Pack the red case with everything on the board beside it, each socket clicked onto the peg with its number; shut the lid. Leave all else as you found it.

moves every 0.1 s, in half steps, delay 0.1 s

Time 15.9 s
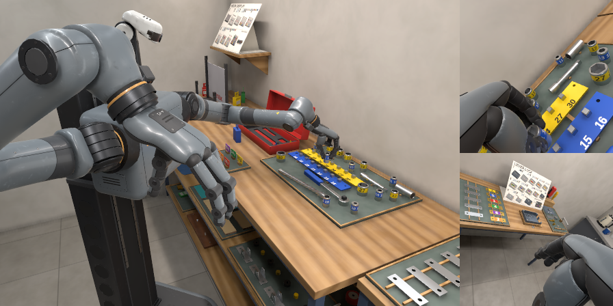C525 R482562349500600500593500464096t517487622i529606623m506607625r482607621e385560361 L591640537504600499401504488012t516467622i525440624m506437624r486458557e490610584

L500534498
L500530500
L500524502
L500522500
L498524500
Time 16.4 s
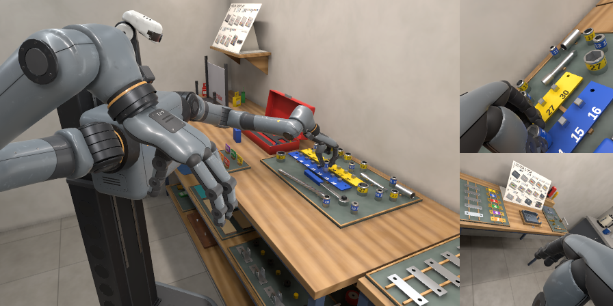C525 R482562349500600500593500464096t517487622i529606623m506607625r482607621e385560361 L591648536503600499401503487012t516467622i525440624m506437624r486458557e489613583

L500522500
L500520502
Lt509456473
L500520502
hold
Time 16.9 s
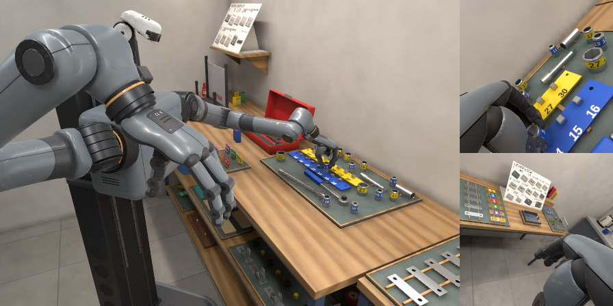C525 R481563349500600500593500464096t517487622i529606623m506607625r482607621e385560361 L591649536504600499401504487012t516467622i525440624m506437624r486458557e489614583

hold
hold
hold
L500506502
L500500500t506465483i498520491m500521489
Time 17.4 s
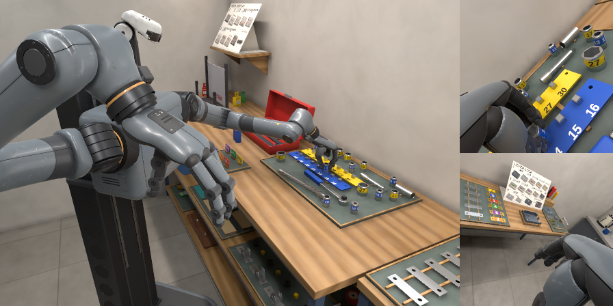C525 R482563349500600500593500464096t517487622i529606623m506607625r482607621e385560361 L591650536504600499401504487012t516467622i525440624m506437624r486458557e489614583

L500500500t502487496i499507498m500508497
Lt500501500i500499500m500499500
Li500499500
Lt500501500i500498500m500498500
L500500500t500501500i500498500m500498500
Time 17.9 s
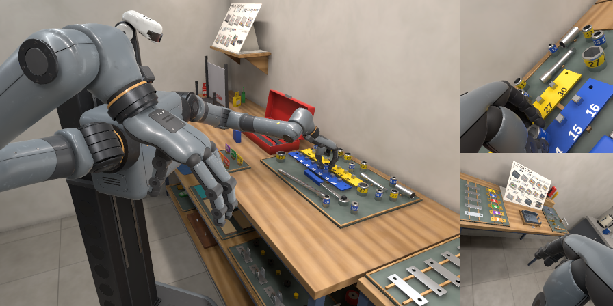C525 R482562349500600500593500464096t517487622i529606623m506607625r482607621e385560361 L591650536503600499401503487016t517469623i525438625m506435625r486458557e489614583

Lt500506500i501495500m500495500r500501502
Lt500508500i501492500m500493500r500501505
Li501495500m500496500r500502506
Lt500502501m500499500r500501506
Lm500502500r500501505
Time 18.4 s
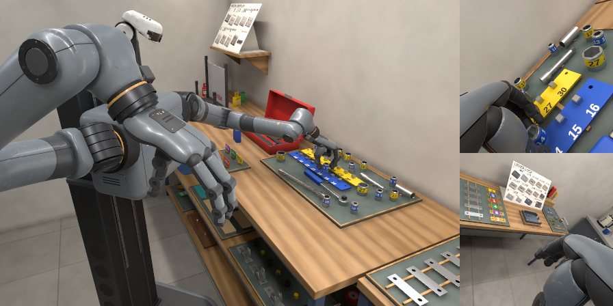C525 R482562349500600500593500464096t517487622i529606623m506607625r482607621e385560361 L591650536503600499401503487031t516477623i526430625m506428625r487459562e489614583

hold
L500496500m500501500r500500502
L500478500
L504458502500498500500t500502500i500498500m500498500
L518448504500490500500
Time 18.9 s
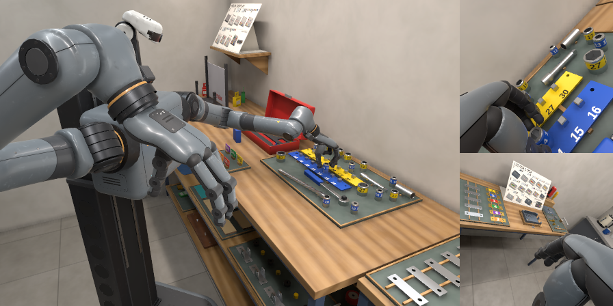C525 R482562349500600500593500464096t517487622i529606623m506607625r482607621e385560361 L591647537503600499401503487030t516476624i526430625m506430625r487460566e489613583

L532448506500478502500
L548466510500460502500
L556488512500448502500
L564502512500444504500
L568508514500442504500
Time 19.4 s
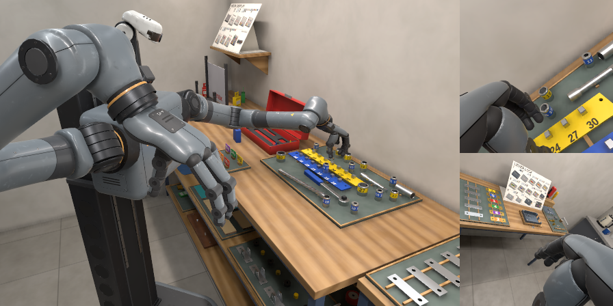C525 R482563349500600500593500464096t517487622i529606623m506607625r482607621e385560361 L604638539501600499413500451034t516478624i526428625m506428625r487460566e505611572

L566510514500444502500
L562510514500448502500
L548506510500460500500
L534504506502472500500
L516504504502484500500
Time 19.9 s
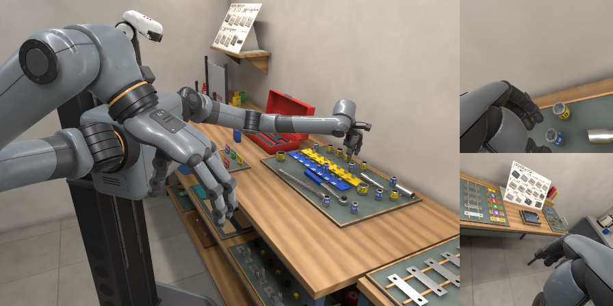C525 R482563349500600500593500464096t517487622i529606623m506607625r482607621e385560361 L618640542499600499439499421034t516478624i526428625m506428625r487460566e518610556

hold
L500500502
hold
L500504500
L500526500
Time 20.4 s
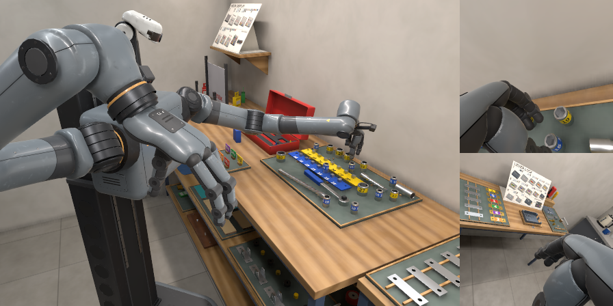C525 R482562349500600500593500464096t517487622i529606623m506607625r482607621e385560361 L619640542499600500442499418034t516478624i526428625m506428625r487460566e520608552

L500548500t501496500i500502500m500503500
L500558500500502498500t500494500i500505500m500505500
L500554502t500494500m500505500
L498534502t500495500i500505500m500505500
Lt500496500i500505500m500505500
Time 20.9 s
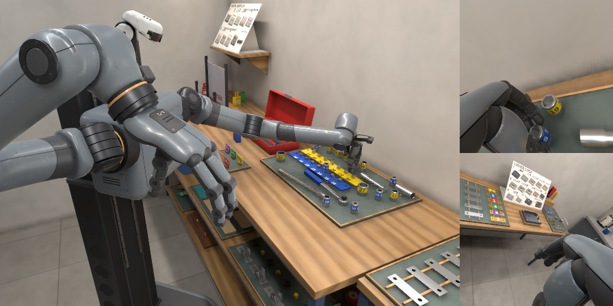C525 R482563349500600500593500464096t517487622i529606623m506607625r482607621e385560361 L620652543500600500442500419023t517473624i525433625m506433625r487460566e518613552

Lt500495500i500505500m500505500
Lt500495500i500505500m500506500
Lt501490497i500504499m500505498
Lt504470488i499514495m500514493r500500498
Lt507454474i498523490m500522487r500500497
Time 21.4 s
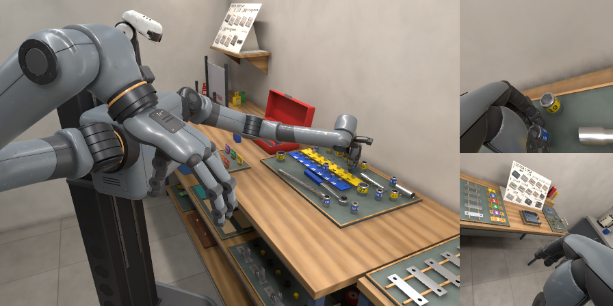C525 R482563349500600500593500464096t517487622i529606623m506607625r482607621e385560361 L619653543500600500442500419015t517469624i525437625m506438625r487460566e518613552

L500496500t508452469i498526487m500525485
L500476500t508452469i498528487m500526485r500500497e504486508
L498452498m500527484r500500497
L488432492500506498500r500500497
L474428484500516498500r500500497
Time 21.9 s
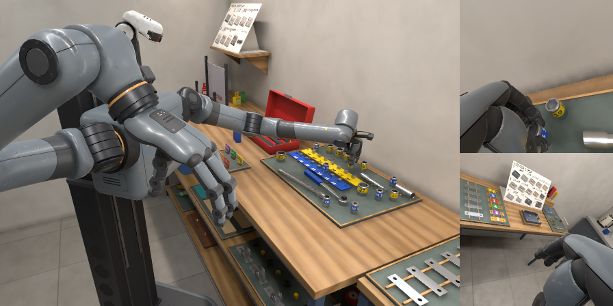C525 R482563349499600500593500464096t517487622i529606623m506607625r482607621e385560361 L619646542500600500441500419012t516466623i525438625m506437625r487460562e519611553

L460448478502534498500
L452476472502552498500r500499497
L444496468502560498500
L438504464500560498500e440504568
L438506462500558498500r500499499
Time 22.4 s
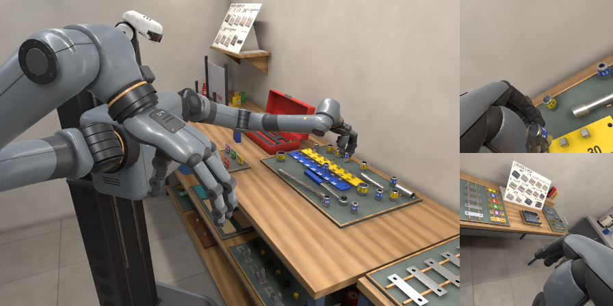C525 R482562349499600500593500464096t517487622i529606623m506607625r482607621e385560361 L607638535503600501414503449012t516466623i525438625m506437625r487459558e510612567

L442506464500556496500
L454506472500544498500
L468504480500530500500
L486500490500516500500
L496502496500506500500
